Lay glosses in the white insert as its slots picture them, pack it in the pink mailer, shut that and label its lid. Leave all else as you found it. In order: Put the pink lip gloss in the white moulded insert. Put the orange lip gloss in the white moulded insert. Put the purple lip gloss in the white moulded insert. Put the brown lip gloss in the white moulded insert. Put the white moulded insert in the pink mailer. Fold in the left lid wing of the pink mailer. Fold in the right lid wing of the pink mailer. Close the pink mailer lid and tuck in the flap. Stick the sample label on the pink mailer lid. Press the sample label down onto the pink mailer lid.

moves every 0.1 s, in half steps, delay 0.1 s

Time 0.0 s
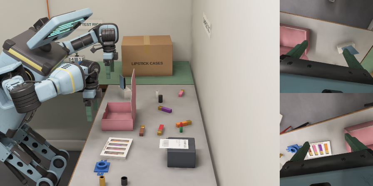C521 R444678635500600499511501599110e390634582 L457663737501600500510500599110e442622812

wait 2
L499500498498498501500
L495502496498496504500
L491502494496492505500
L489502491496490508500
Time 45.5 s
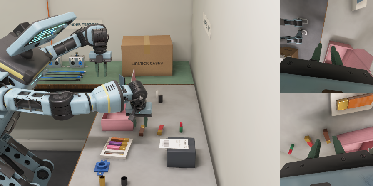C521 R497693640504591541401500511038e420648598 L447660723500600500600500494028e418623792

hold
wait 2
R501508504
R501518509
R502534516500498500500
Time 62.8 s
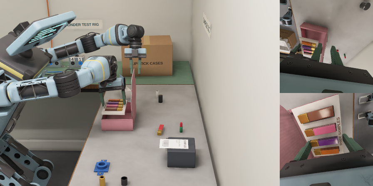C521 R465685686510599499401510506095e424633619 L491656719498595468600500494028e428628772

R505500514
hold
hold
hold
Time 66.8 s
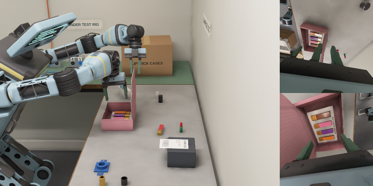C521 R467675682510599509401509506086e422630612 L491656719498595468600500494028e428629771

R491426435530498504500e474490408
R494426436528498502489e471490418
R498430435527498503500
R509430437524498503490
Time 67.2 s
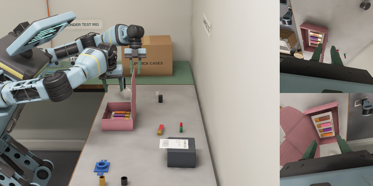C521 R466659668508595530400506506062e416628594 L491657719498595468600500494028e428628772

R525434438522500504500
R539436448522500504491
R551436458521498502500
R563444478520498501492
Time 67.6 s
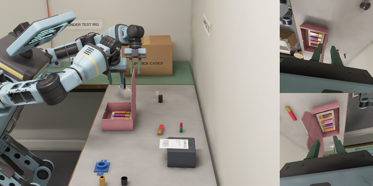C521 R474644657505589546400503506043e414628591 L491656719498595468600500494028e428628772

R568458498518500502500
R560478511516500501496
R542498514513500501500
R525506511507500500500
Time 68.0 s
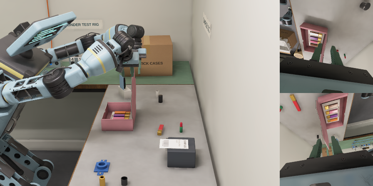C521 R486639658503583556400500506031e419626602 L492656719498595468600500494028e428628772

hold
hold
hold
hold
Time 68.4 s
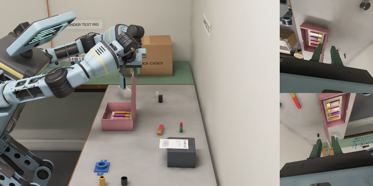C521 R487639658504582557400501506031e419626603 L491656719498595468600500494028e428628772

R501506502500500500495 L500506497499500498495
R501512504501500502488 L501514494499500498488
R501520509e500506497 L501522492
R501524512 L501528487
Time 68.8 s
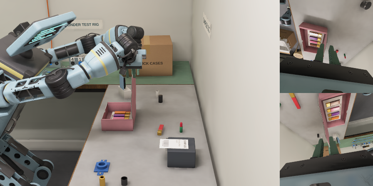C521 R487642660503582557400500505019e419627603 L492659718499594467600499494016e428630772

R502526513 L501532487500498500500
R502528516 L502530489
R502526516 L500522493
R500522514500500500497 L498514494
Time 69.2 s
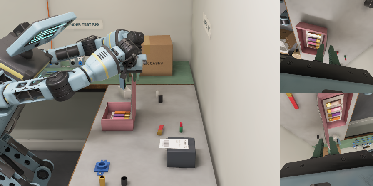C521 R487647663503582557400500505019e420631603 L492665716499594467600499495016e429633772

R500514510 L499506498
R500508507
hold
hold
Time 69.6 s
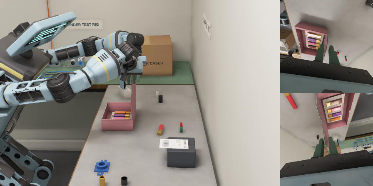C521 R487649664503582557400500506016e420632603 L492666715499594467600499495016e429634773

R500500500500500500485 L500500500500500500484
hold
hold
hold
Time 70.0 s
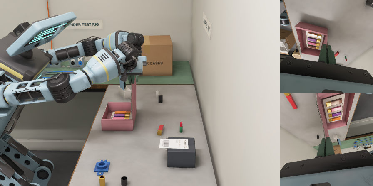C521 R488649664504582557400500506002e420632603 L492666715499594467600499495002e429634773

hold
hold
R496502501500500493500
R493502500499500481500
R490504500496498463500
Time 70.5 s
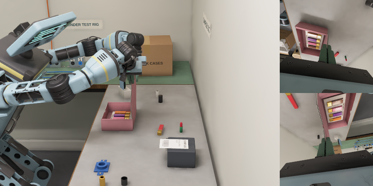C521 R487649664510582557401507507002e419633598 L492666716500594467600499495002e429634773

R487504499497498451500e465512419
R484506499495498442500
R484508499495498437500
R484510499495498435500
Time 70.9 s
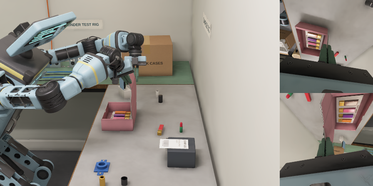C521 R484650665542573555412546506002e411636582 L492666715500594467600498495002e429634773

R486512498495498435500 L500500500501500502500
R489514498495498435500
R490516500495498437500
R490516500494498440500
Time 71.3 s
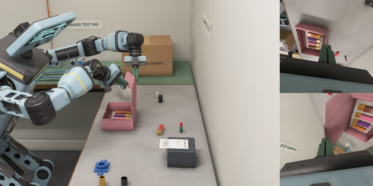C521 R481653665571546553443582504002e404644571 L492666715500595467600498495002e429633773

R491518501494498440500e480588482
R494518499494498440500e480614492
R497518500495498442500e476616500
R499516498497498443500e473604507
